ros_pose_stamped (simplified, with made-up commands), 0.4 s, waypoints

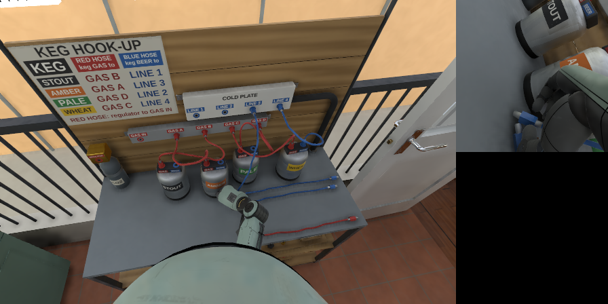R 567 -58 25, 40 -15 -90, 61 78 14, 14, tips 22 33 129, 23 80 130, 8 52 89, -14 49 80. Base. Camera 106 -7 953, 63 -5 -78, -9 -100 0
pose: {position: {x: 0.5668, y: -0.0579, z: 0.0247}, orientation: {x: 0.330, y: 0.918, z: -0.003, w: 0.221}}
gripper: {position: 0.0139}
thumb: {thumb_x: 0.0224, thumb_y: 0.0332, thumb_z: 0.1286}
index: {index_x: 0.0234, index_y: 0.0800, index_z: 0.1300}
middle: {middle_x: 0.0083, middle_y: 0.0523, middle_z: 0.0892}
ring: {ring_x: -0.0136, ring_y: 0.0487, ring_z: 0.0797}
base: {forward: 0.0000, left: 0.0000, turn_left: 0.000}

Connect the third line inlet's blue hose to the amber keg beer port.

pose: {position: {x: 0.5668, y: -0.0582, z: 0.0198}, orientation: {x: 0.330, y: 0.918, z: -0.003, w: 0.221}}
thumb: {thumb_x: 0.0224, thumb_y: 0.0333, thumb_z: 0.1286}
index: {index_x: 0.0235, index_y: 0.0799, index_z: 0.1299}
middle: {middle_x: 0.0083, middle_y: 0.0527, middle_z: 0.0888}
ring: {ring_x: -0.0136, ring_y: 0.0487, ring_z: 0.0798}
base: {forward: -0.0001, left: 0.0000, turn_left: 0.000}
